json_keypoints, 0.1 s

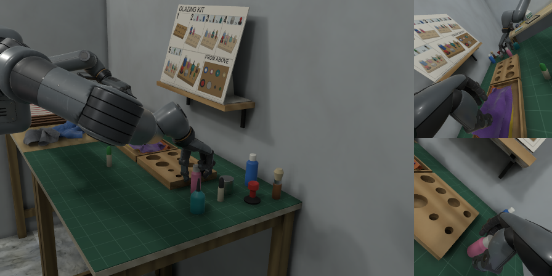R 546 -229 61, -1 0 -100, 100 9 -1, 45, tips 16 16 123, 26 78 125, 6 78 124, -13 41 67. L 528 272 147, 15 -21 -97, -55 79 -25, 28, tips 17 -24 123, 26 -69 125, 6 -69 124, -13 -40 66. Base. Camera -39 -1109 531, 55 77 -32, 82 -56 5
{"right": {"points": [547.3, -229.2, 181.2, 513.3, -231.8, 61.6, 578.5, -225.9, 60.9], "thumb": [16.2, 16.1, 123.4], "index": [26.4, 78.1, 124.7], "middle": [5.6, 77.8, 124.5], "ring": [-13.1, 40.6, 67.1]}, "left": {"points": [510.1, 296.6, 263.4, 514.6, 291.1, 141.2, 541.5, 252.7, 153.5], "thumb": [17.0, -24.0, 123.2], "index": [25.5, -69.1, 124.6], "middle": [5.6, -68.9, 124.2], "ring": [-13.1, -40.5, 66.5]}, "base": [0.0, 0.0, 0.000]}

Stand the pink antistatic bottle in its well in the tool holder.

{"right": {"points": [547.1, -229.2, 181.5, 514.0, -231.6, 61.8, 577.7, -226.0, 61.2], "thumb": [16.8, 18.5, 123.4], "index": [26.3, 75.6, 124.7], "middle": [5.6, 75.3, 124.4], "ring": [-13.2, 40.6, 67.2]}, "left": {"points": [510.0, 296.6, 263.4, 514.5, 291.1, 141.2, 541.3, 252.8, 153.6], "thumb": [17.1, -24.1, 123.2], "index": [25.6, -69.0, 124.7], "middle": [5.6, -69.3, 124.0], "ring": [-13.3, -40.2, 66.4]}}
